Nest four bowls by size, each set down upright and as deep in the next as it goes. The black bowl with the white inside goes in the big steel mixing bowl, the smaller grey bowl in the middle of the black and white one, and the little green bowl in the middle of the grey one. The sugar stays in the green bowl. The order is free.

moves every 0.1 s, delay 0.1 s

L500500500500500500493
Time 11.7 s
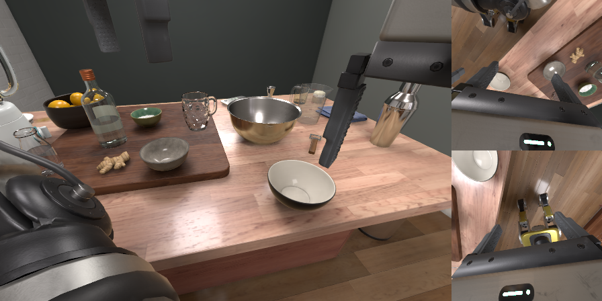C534 R538529275500600500572500430110e588488225 L477508303500600500428500570110e414482282

L502503501e500502506
L506508504499499499474e500504514
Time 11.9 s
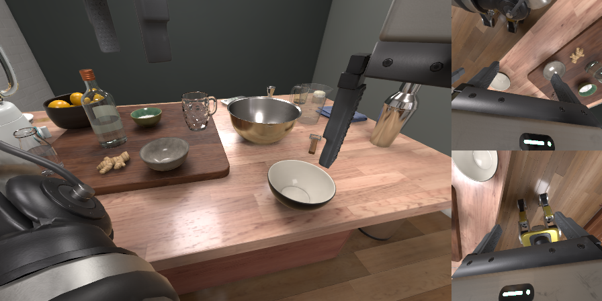C534 R538529275500600500572500430110e588488225 L477508304500600500428500570103e414482282

L513516509498497498500e501508526
L520526513498495497475e504509530
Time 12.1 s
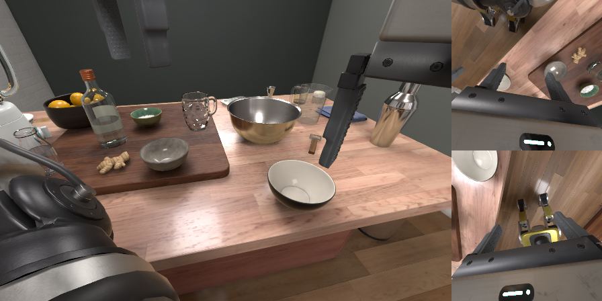C534 R538529275500600500572500430110e588488225 L479510305501600499428501569081e414483285

L526534516497494496500e507505524
L529537518497494496482
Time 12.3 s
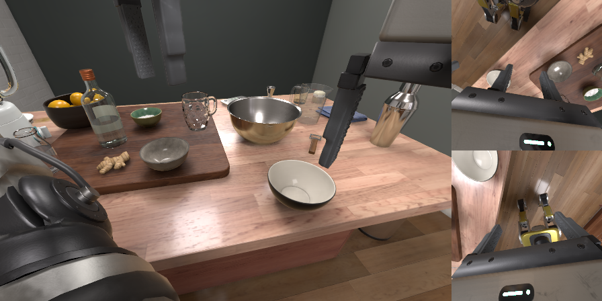C534 R538529275500600500572500430110e588488225 L484517308503600497425504566056e415485292

L530539520497494496500
L531540521497493495491
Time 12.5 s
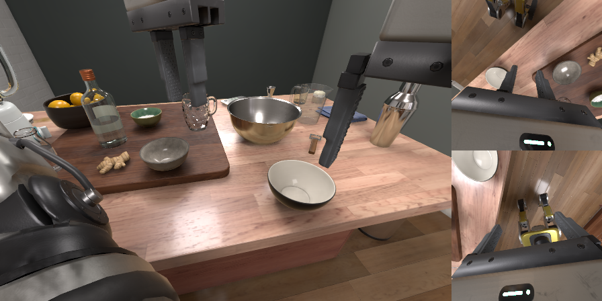C534 R538529275500600500572500430110e588488225 L492527313507600494421509561038e419485299

L531541521497493495500
L531540520497493495500e520498519
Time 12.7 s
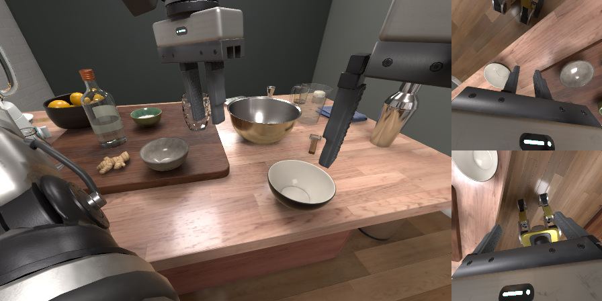C534 R538529275500600500572500430110e588488225 L499536317511599492419513557029e423485303

L531540520497493494500e522498519
L531540520498493494500
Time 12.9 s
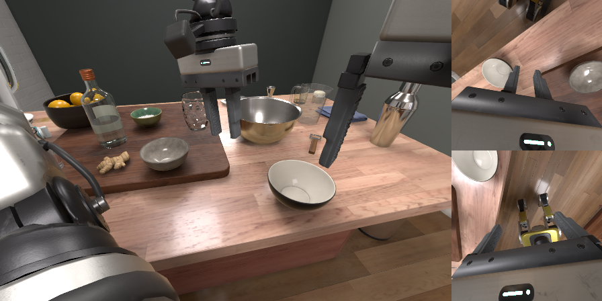C534 R538529275500600500572500430110e588488225 L504543321514599491417516553029e426485305

L532540521498493495500
L532540521498493495500e526512530
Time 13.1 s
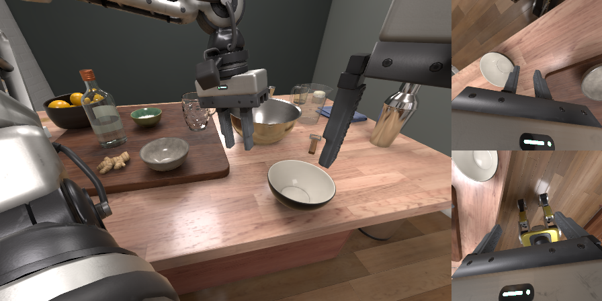C534 R538529275500600500572500430110e588488225 L510552325518598490415521548029e431485310

L532537521498493495500e524515529
L530532520498494494500e526511522
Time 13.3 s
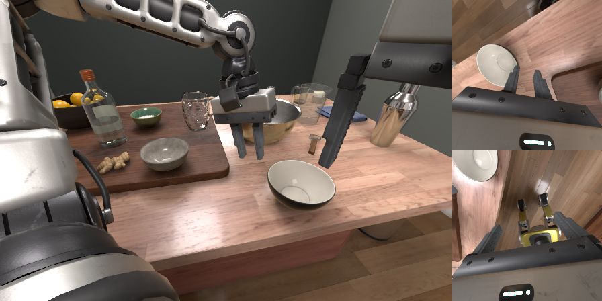C534 R538530275500600500572500430110e588488225 L517560329522597489413524543029e437487316

L525523516499495496500e522507514
L517514511500497497500e515505509
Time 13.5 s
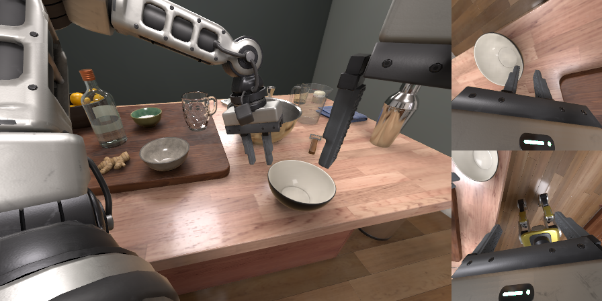C534 R538529275500600500572500430110e588488225 L525568334526596488412528538029e445490323

L509507507500498498500
hold
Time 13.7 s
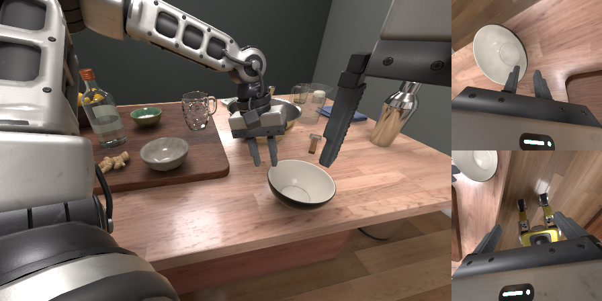C534 R538529275500600500572500430110e588488225 L527569335527596488412530537029e446490324

hold
L500500500
L501503501
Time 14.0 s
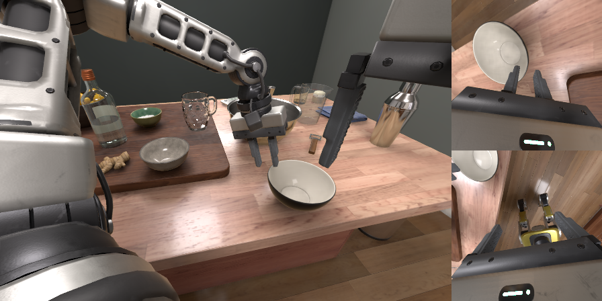C534 R538529275500600500572500430110e588488225 L527570336528595488412530537029e447491324

L503507501e502506506
L505513500e503511509
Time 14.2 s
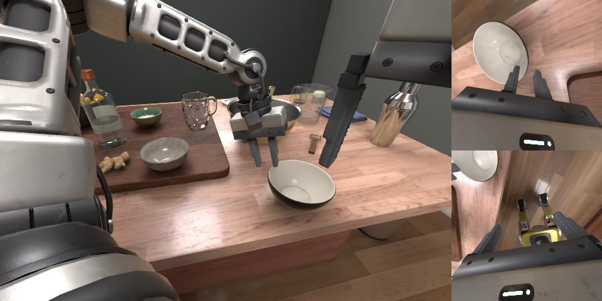C534 R538529275500600500572500430110e588488225 L527571336528595489412530537029e448492325

L505517499
L505515499
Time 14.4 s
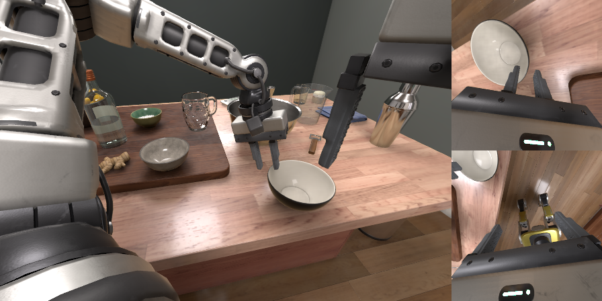C534 R538529275500600500572500430110e588488225 L528573336528595489412530537029e448493326

L503510499
hold
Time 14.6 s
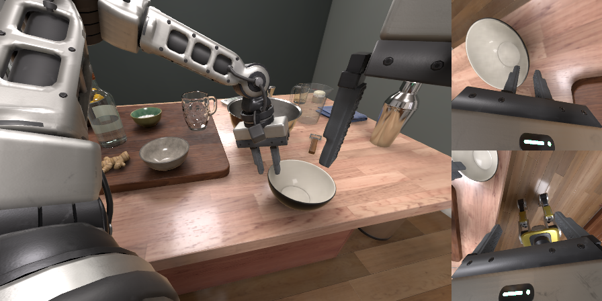C534 R538529275500600500572500430110e588488225 L529577335528595488412530537029e450494328

hold
L500500500
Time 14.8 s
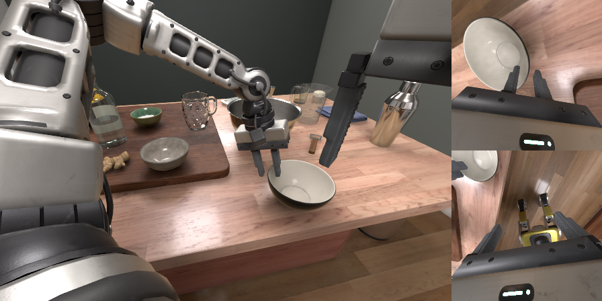C534 R538529275500600500572500430110e588488225 L530577335528595489412530537029e450494328

L500500500500500500471
L500501500
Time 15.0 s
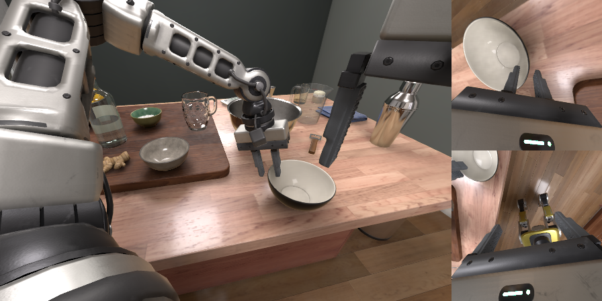C534 R538529275500600500572500430110e588488225 L530577335528595489412530537029e450494328

hold
hold
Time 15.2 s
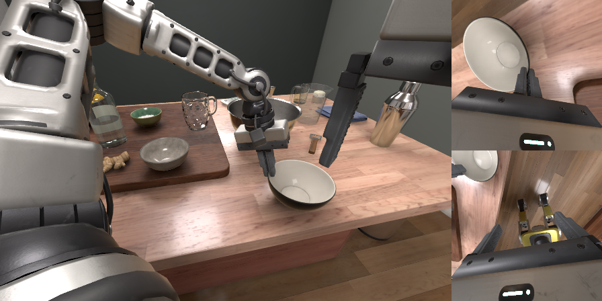C534 R538529275500600500572500430110e588488225 L530577335528595489412530537003e450494328

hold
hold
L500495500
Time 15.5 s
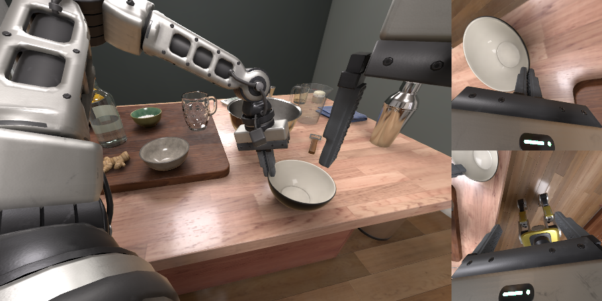C534 R538529275500600500572500430110e588488225 L530577335528595488412530536003e450494328

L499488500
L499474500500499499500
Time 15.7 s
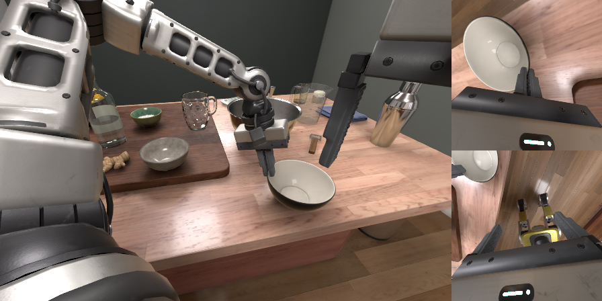C534 R538529275500600500572500430110e588488225 L529575335527596489412529537003e450493327

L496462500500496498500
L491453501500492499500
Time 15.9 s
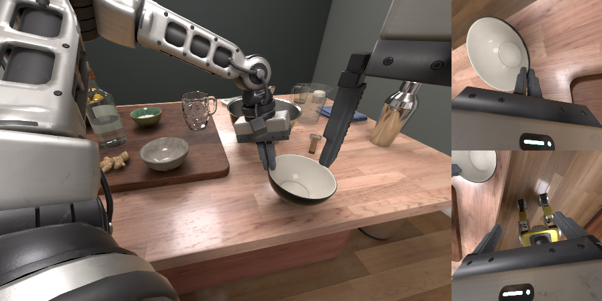C534 R538529275500600500572500430110e588488225 L528567335528595489411530534008e447492325

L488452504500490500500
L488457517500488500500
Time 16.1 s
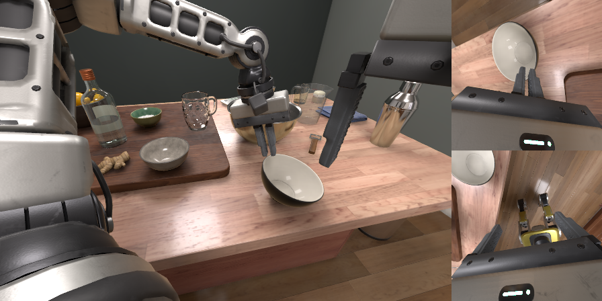C534 R538529275500600500572500430110e588488225 L527559336529595491409530529000e444490323

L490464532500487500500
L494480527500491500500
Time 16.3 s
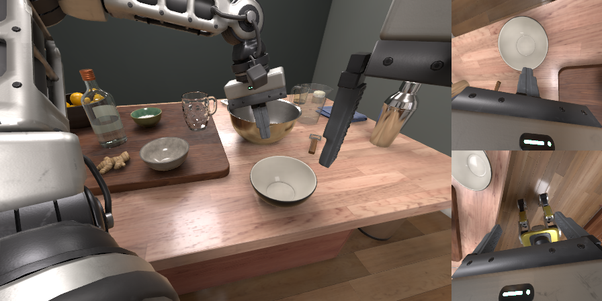C534 R538529275500600500572500430110e588488225 L524550341530595494407530521000e441489320

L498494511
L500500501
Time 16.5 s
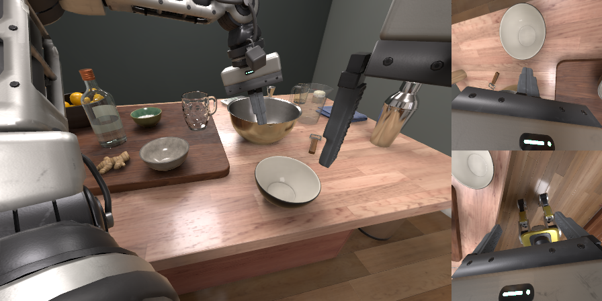C534 R538529275500600500572500430110e588488225 L523547345530595495406531515000e440488319

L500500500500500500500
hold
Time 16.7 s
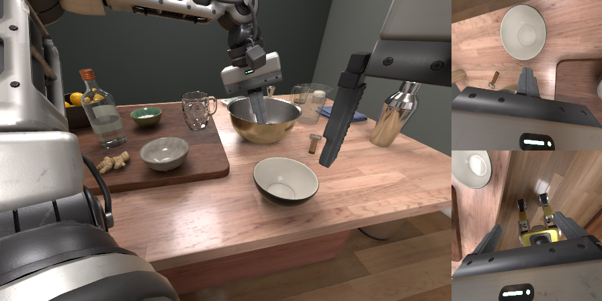C534 R538529275500600500572500430110e588488225 L523547346530595496406530516000e440488320

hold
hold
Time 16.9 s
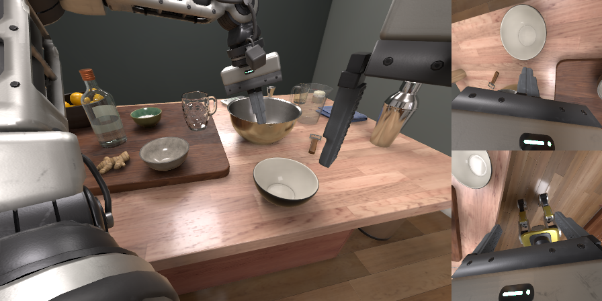C534 R538529275500600500572500430110e588488225 L523547346530595495406530515000e440488320

L500506500500502500511
L500515500500504500528
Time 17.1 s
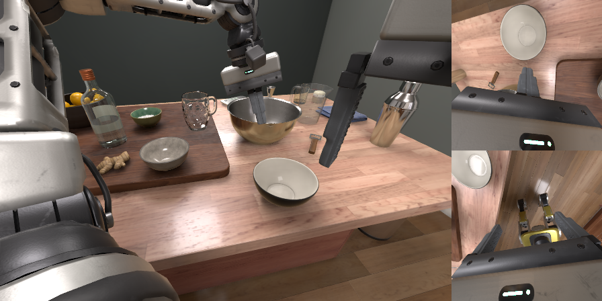C534 R538529275500600500572500430110e588488225 L523547346530595495406530516000e440488320

L500528500500507500500
L499538499500509500500
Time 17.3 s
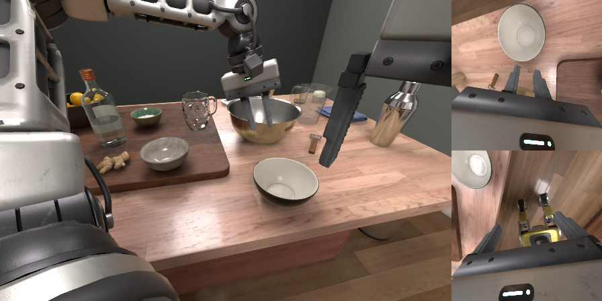C534 R538529275500600500572500430110e588488225 L523553346530595494407530521028e441491322

L494539491500511500500
L489534483500511500500
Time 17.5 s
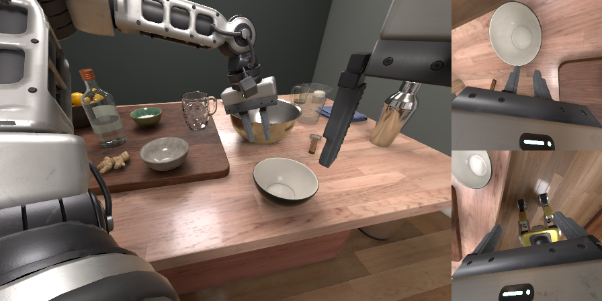C534 R538529275500600500572500430110e588488225 L522560345529595492408530526028e441492323

L489523482500508500500
L492512487500505500500
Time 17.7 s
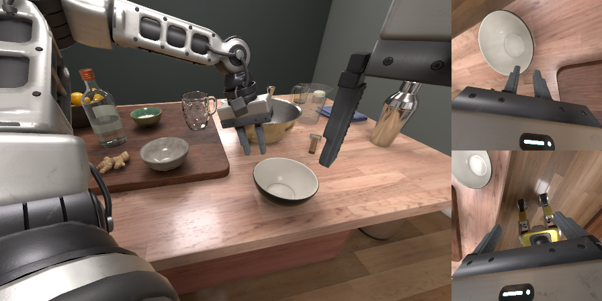C534 R538529275500600500572500430110e588488225 L520567341529595489411530534028e438496325

L496504494
hold
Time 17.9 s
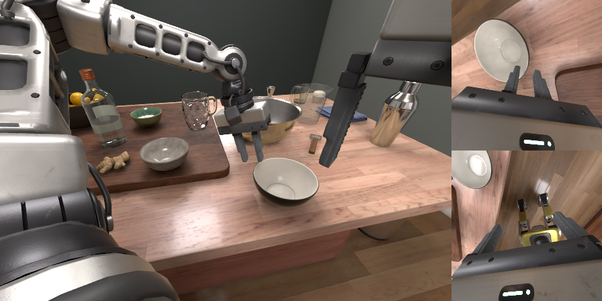C534 R538529275500600500572500430110e588488225 L518569338528595489412530536028e436497325

hold
hold
L501505500
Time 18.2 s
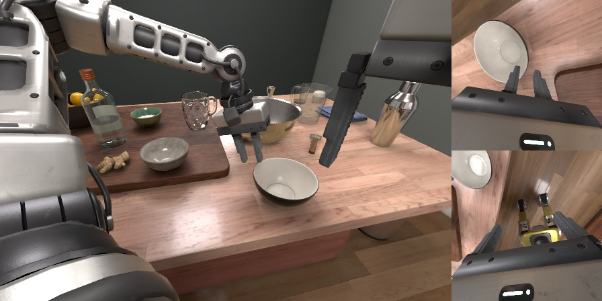C534 R538529275500600500572500430110e588488225 L518569338528595489412531536028e436497325

L503510499500500501500
L505516498
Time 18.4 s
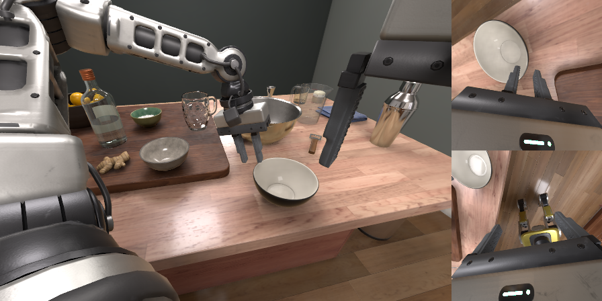C534 R538529275500600500572500430110e588488225 L519570338528595489412530536028e437497325

L506519498
L505517498500501500500
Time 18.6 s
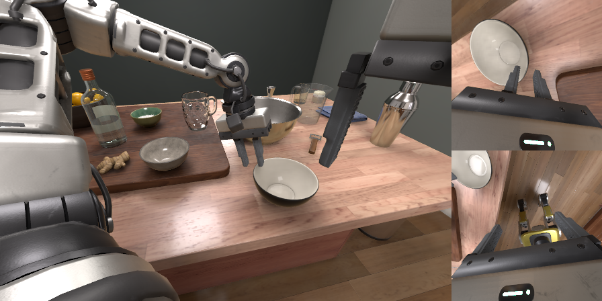C534 R538529275500600500572500430110e588488225 L520574338527596489412530536028e440497327

L503511499
L502505499
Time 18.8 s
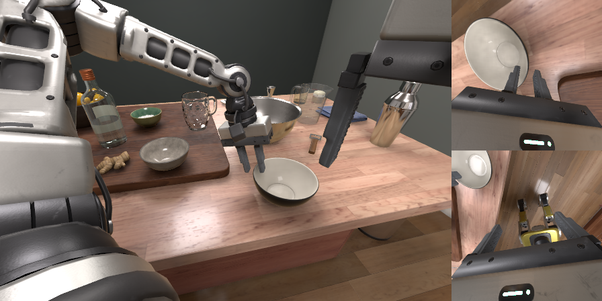C534 R538529275500600500572500430110e588488225 L521577337527596488412530537028e441498327

hold
hold
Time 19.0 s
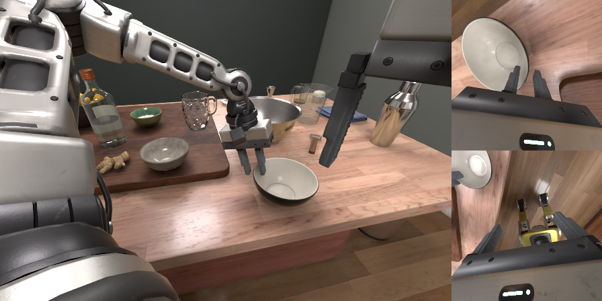C534 R538529275500600500572500430110e588488225 L521578337527596488412530537028e441498328

L500500500500500500472
hold
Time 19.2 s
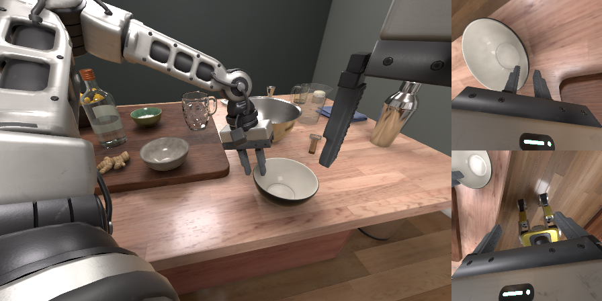C534 R538529275500600500572500430110e588488225 L521578337527596488412530537028e442498328

L500501500
hold
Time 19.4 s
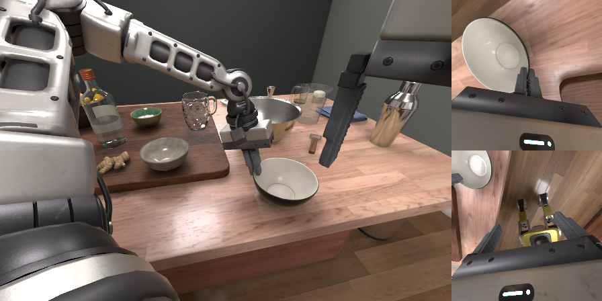C534 R538529275500600500572500430110e588488225 L521578337527595488412530537003e442498328

hold
hold
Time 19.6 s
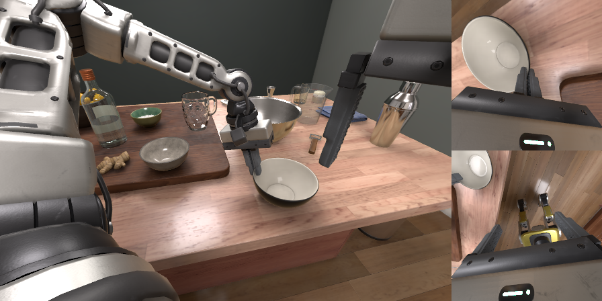C534 R538529275500600500572500430110e588488225 L521578337528595488412530537003e441498328

L499496500
L499489500
L499475500500498500500
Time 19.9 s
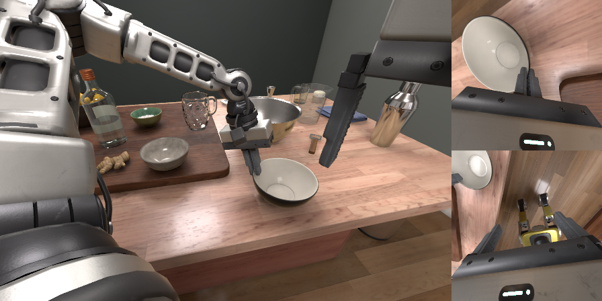C534 R538529275500600500572500430110e588488225 L521578337527596488412529537003e441498327

L497464500500495499500
L493454500500492499500
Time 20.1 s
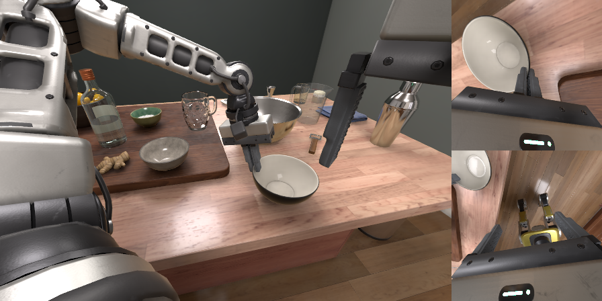C534 R538529275500600500572500430110e588488225 L521573337526596489411528536003e440496326

L491449504499490499500e483488483
L492453517500488499500e490489486
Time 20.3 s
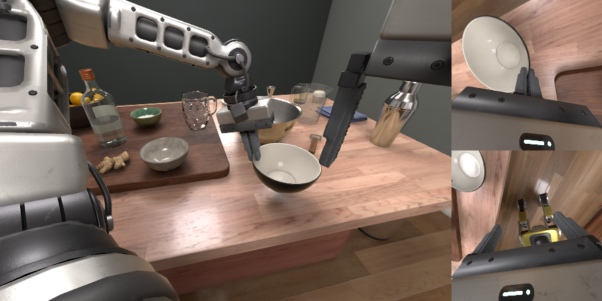C534 R538529275500600500572500430110e588488225 L519561337527596491409529529003e435493321

L494461531500486499500e499492493
L498472544500486499500e509495500
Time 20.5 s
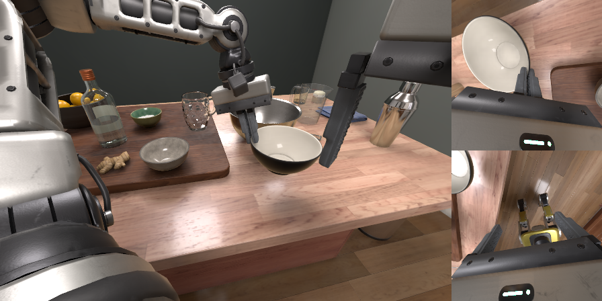C534 R538529275500600500572500430110e588488225 L517553341528596493407529523003e435492320

L501481551500487499500
L502487553500488499500
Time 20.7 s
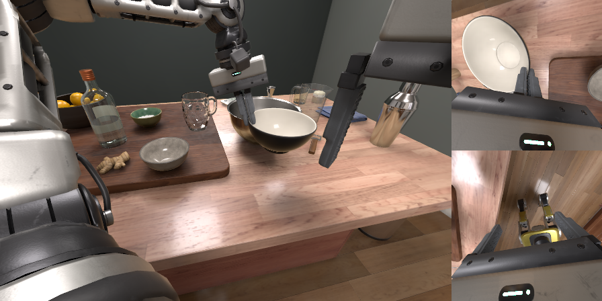C534 R538529275500600500572500430110e588488225 L517547350529596496405529513003e437490319

L502488554501488499500
L502491554501487499500
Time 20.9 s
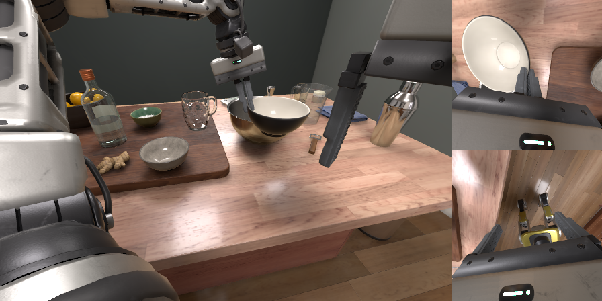C534 R538529275500600500572500430110e588488225 L517543364529596499404529501003e444490323

L503494555501487499500
L504498555501488499500
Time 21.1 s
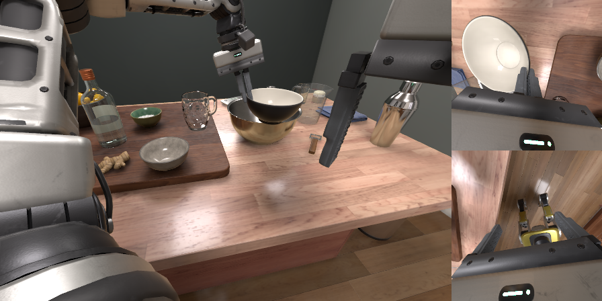C534 R538529275500600500572500430110e588488225 L517542376529596502405529492003e451492326

L503503553501488499500e535521519
L502511545501488499500e530524518
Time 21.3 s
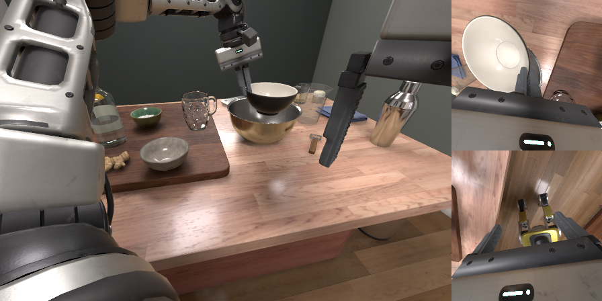C534 R538529275500600500572500430110e588488225 L518542388529596504406529484003e460496330

L502518534501490499500
L502516522501494499500
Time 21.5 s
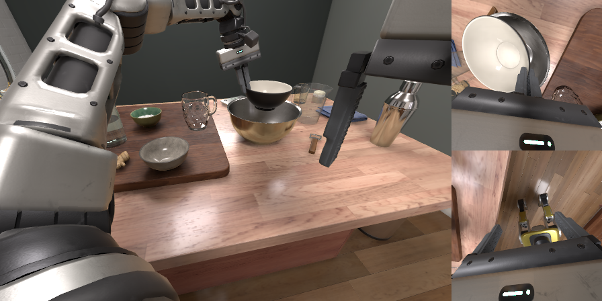C534 R538529275500600500572500430110e588488224 L519545397528596507408529475003e465501333

L501511512501496500500
L501504505
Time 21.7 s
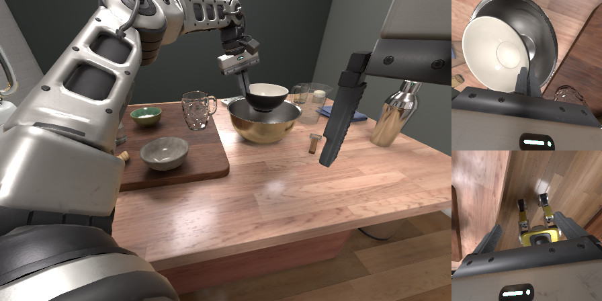C534 R538529275500600500572500430110e588488224 L519548400528596508408529473003e467502334

hold
hold
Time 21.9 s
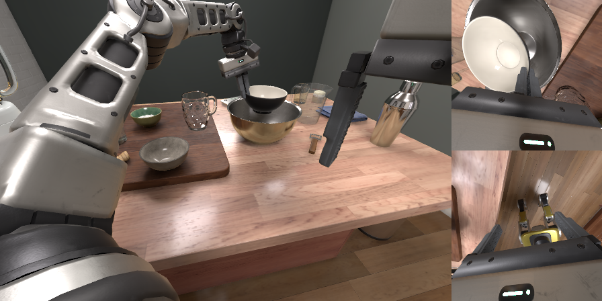C534 R538529275500600500572500430110e588488225 L519550401527596509409529471003e468503334

L500499500500500498500
hold
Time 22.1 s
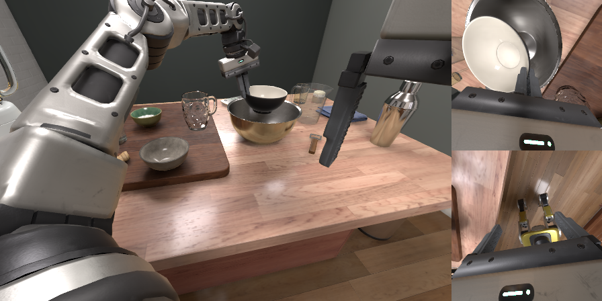C534 R538529275500600500572500430110e588488225 L519549401527596509409529471003e468503334

hold
L500504499
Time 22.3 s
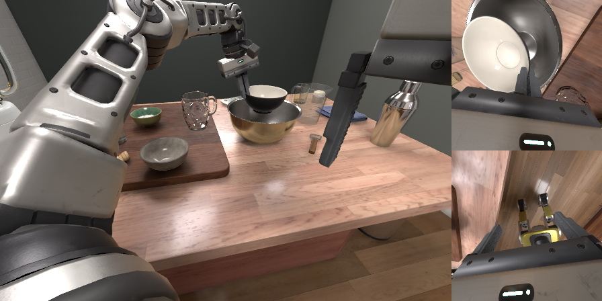C534 R538529275500600500572500430110e588488225 L519550402528596509409530471003e468503334

L500510499
L499521499
